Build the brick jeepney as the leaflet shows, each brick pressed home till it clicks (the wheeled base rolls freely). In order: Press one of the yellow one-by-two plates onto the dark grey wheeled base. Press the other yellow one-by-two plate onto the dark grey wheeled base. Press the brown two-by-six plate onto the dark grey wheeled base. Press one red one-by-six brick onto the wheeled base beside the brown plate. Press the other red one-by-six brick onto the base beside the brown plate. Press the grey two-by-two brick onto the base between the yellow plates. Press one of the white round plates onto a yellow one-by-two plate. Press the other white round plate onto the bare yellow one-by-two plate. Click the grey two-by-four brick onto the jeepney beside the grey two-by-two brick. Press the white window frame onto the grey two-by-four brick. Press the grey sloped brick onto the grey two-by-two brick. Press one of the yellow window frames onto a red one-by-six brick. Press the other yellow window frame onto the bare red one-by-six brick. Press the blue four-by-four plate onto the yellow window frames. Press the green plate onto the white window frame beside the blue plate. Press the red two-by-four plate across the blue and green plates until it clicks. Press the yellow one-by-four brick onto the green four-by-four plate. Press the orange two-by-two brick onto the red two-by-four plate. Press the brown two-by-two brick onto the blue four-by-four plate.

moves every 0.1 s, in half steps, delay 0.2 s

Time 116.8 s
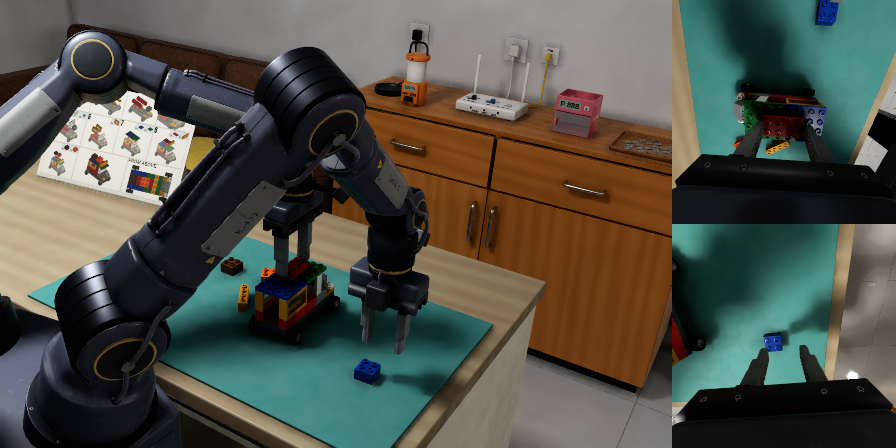C526 R524661480500600500587500451044e494551429 L486648517500600500451500413057e411566515

L493504501
L496502500
L497504501
hold
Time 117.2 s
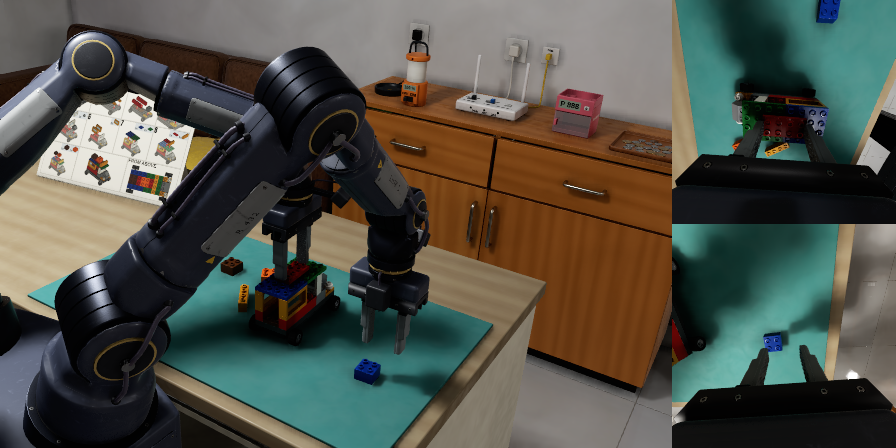C526 R524661480500600500587500451044e494551429 L486650517500600500451500413057e411566515

hold
hold
L496502498500500500510
L496498498500500500508
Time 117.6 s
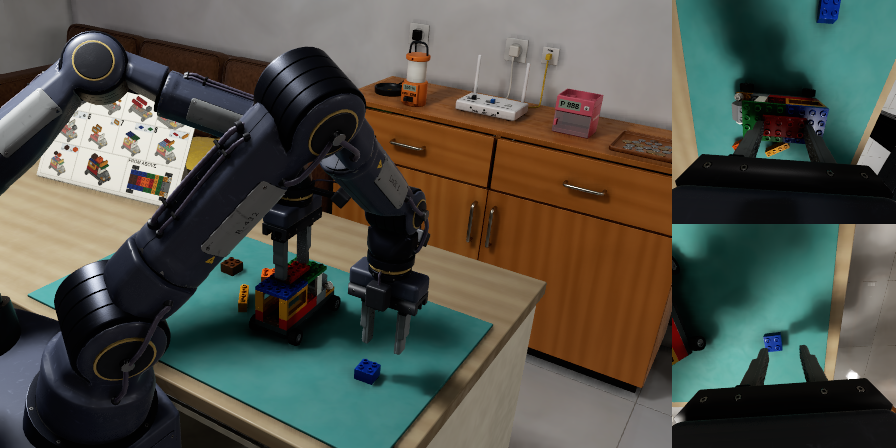C526 R524661480500600500587500451044e494551429 L486650517500600500451500413057e411567515

hold
hold
hold
hold
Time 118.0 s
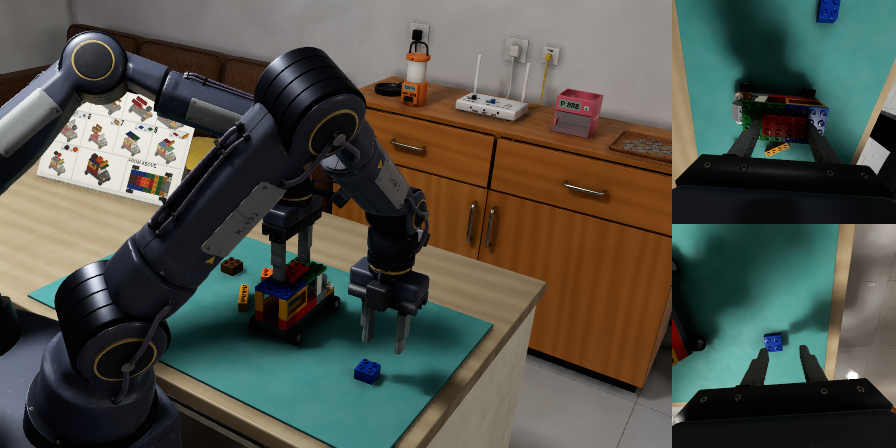C526 R524661480500600500587500451044e494551429 L486650517500600500451500413065e411567515

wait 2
L497492501
L497486501499500502500
L503488508494498504500
L508496516489498506488
L510504524486500507500
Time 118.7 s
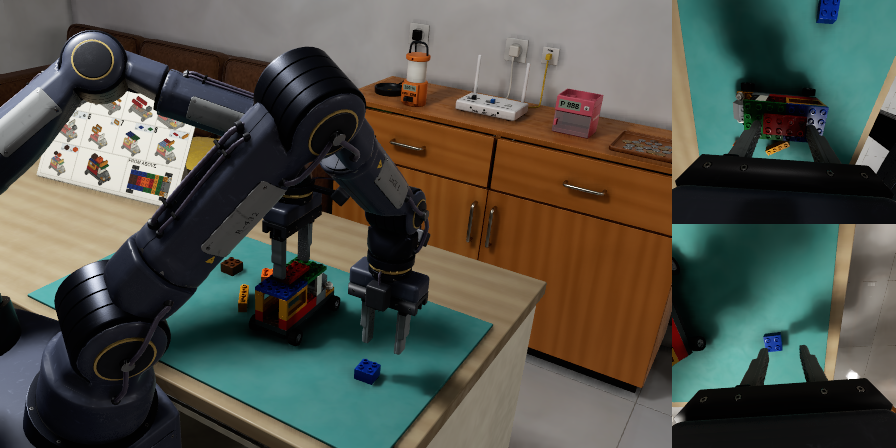C526 R524661480500600500587500451044e494551429 L486648518499600499451499413065e412567516

L509506521486500507500
L504508512
L500510504497500501500
L498514499
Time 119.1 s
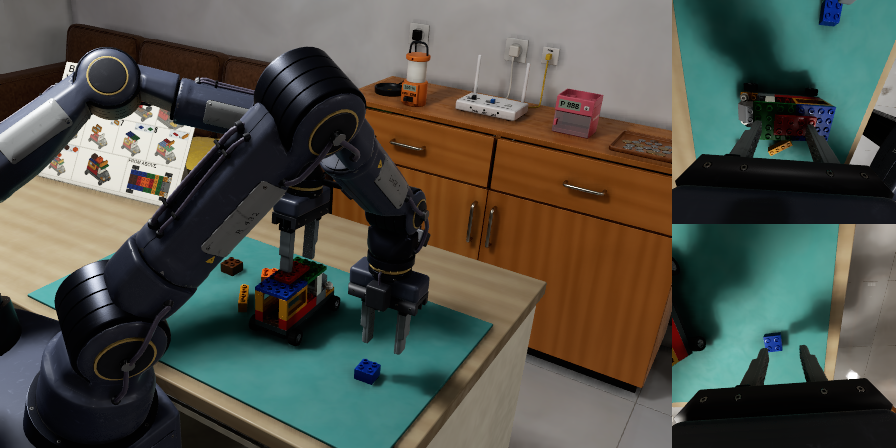C526 R524661480500600500587500451044e494551429 L488649522494599490452488413052e416575518

L498520499
L496528498
L496534498503500499500
L496536498505500498500
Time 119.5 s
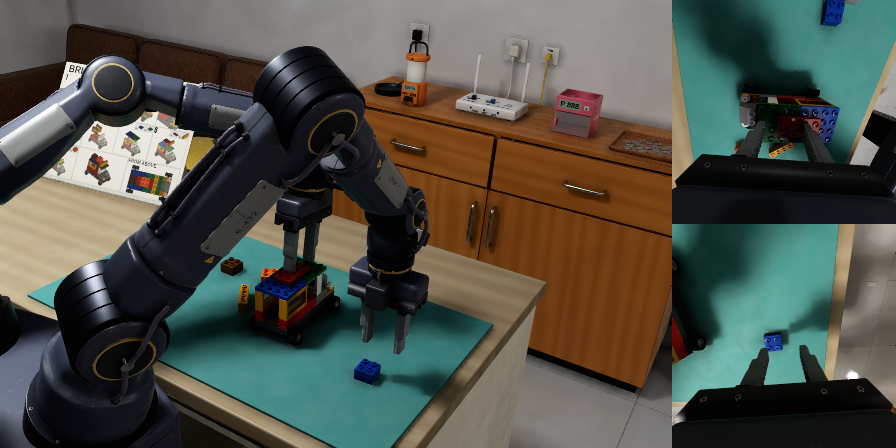C526 R524661480500600500587500451044e494551429 L489651522494599489452487413053e416576518

L496538498505500498500
L496538498505500498500
L495536496505500498500
L496524498504500500500
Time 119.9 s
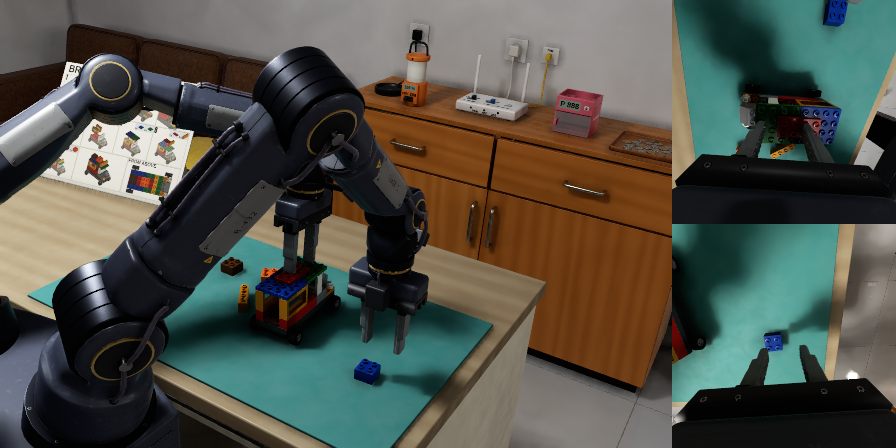C526 R524661480500600500587500451044e494551429 L489651523496600491452491413052e415575518

L498512499502500501500
L498500499502500501500
L496490498499500502500
L496488498
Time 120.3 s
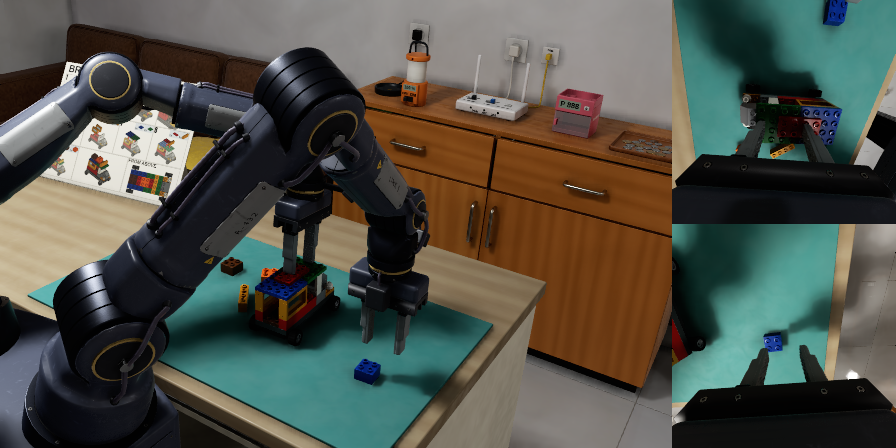C526 R524661480500600500587500451044e494551429 L489651522495600491452490413053e416575518

L496492498
hold
hold
L490488502501496498500
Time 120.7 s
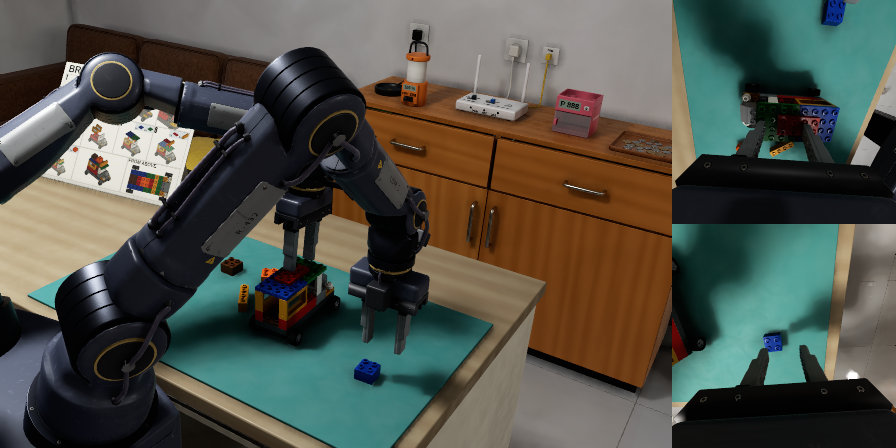C526 R524661480500600500587500451044e494551429 L489650522494599491452489413053e416574518

L478478506503488499500
L462474514504478500500
L446480521506468500523
L430494527507458499500
